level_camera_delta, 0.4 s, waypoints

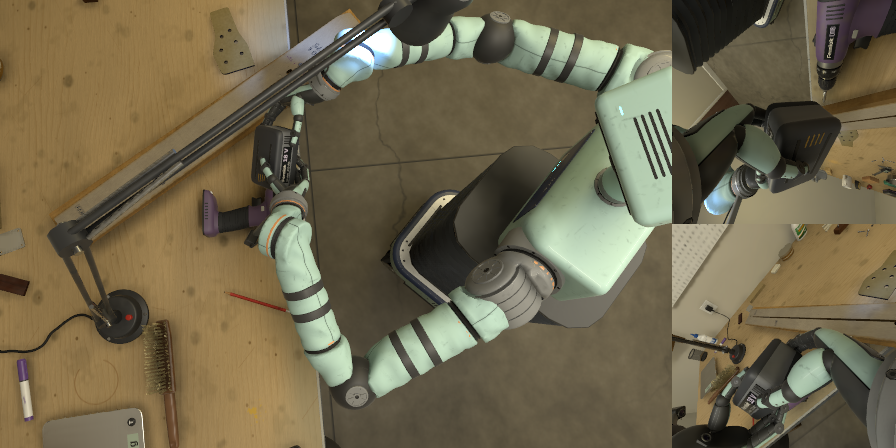R -103 850 306, -35 24 -91, -72 56 42, 72, tips 13 0 105, 18 85 105, 3 82 106. L -108 862 261, -50 20 84, -67 -70 -24, 49, tips 15 -9 105, 18 -71 105, 4 -70 105. Camera 1999, 1 99 16, 100 -1 0

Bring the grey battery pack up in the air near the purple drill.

R500500499500500500485t503550491i499464501m500483499 L501499501500500500512t499508500i500492500m500493500
